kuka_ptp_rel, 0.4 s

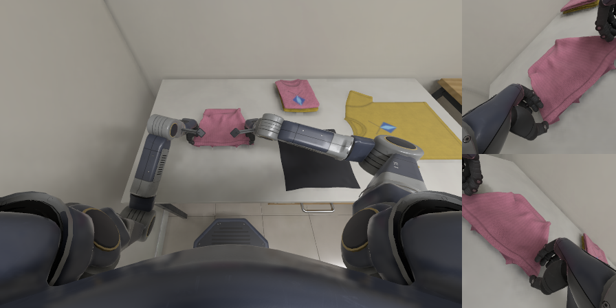R joints 38 66 -100 100 32 -66 63, 505 -84 843, 0 0 -100, 98 17 0, 28, tips 15 25 125, 21 68 125, 4 68 125, -12 69 122, -28 71 109. L joints 39 22 -50 103 14 -79 6, 506 166 843, 0 0 -100, -98 18 0, 28, tips 15 -25 125, 21 -68 125, 4 -68 126, -12 -69 122, -27 -71 109. Torso joints 564. Base. Head 0 60. Camera 100 0 1409, 50 0 -87, 0 -100 0

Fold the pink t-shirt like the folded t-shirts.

R: PTP_REL {A1 -0.09, A2 -0.03, A3 0.07, A4 -0.34, A5 0.06, A6 0.19, A7 -0.18}
R: GRIP(28.2)
L: GRIP(28.4)
